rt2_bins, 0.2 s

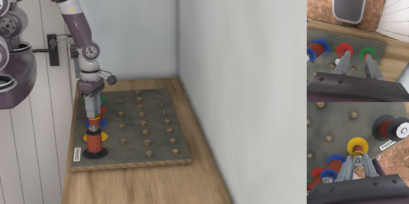R 354 -117 117, 0 0 -100, -45 -90 0, 29. L 297 168 162, 0 0 -100, -1 100 0, 41. Base. Camera 428 -1650 798, 8 92 -39, 100 -9 -2

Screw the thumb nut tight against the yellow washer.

0 128 128 128 128 128 39 204 128 128 128 128 128 128 143 128 128 128
